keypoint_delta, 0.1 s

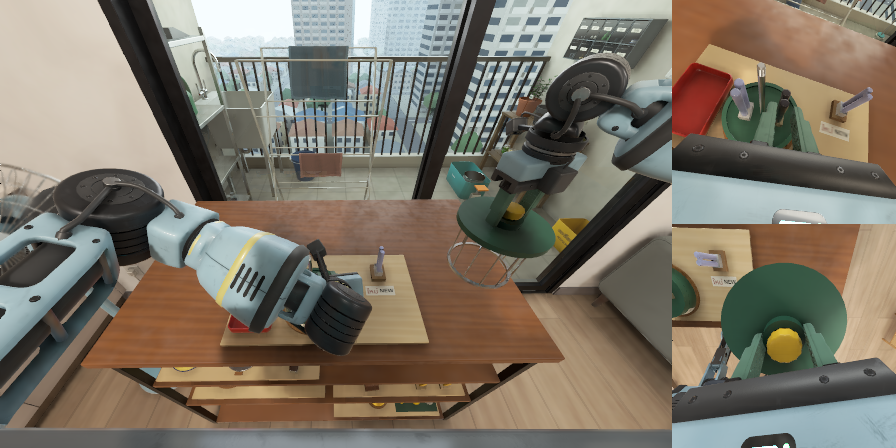R 315 280 336, 0 100 0, 97 0 26, 51. L -22 436 311, -12 64 76, 99 1 15, 20. Base. Camera 589, 0 67 75, 100 0 0

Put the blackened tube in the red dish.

R499499500510500502491500497 L498513517498501499498501498 B500500500
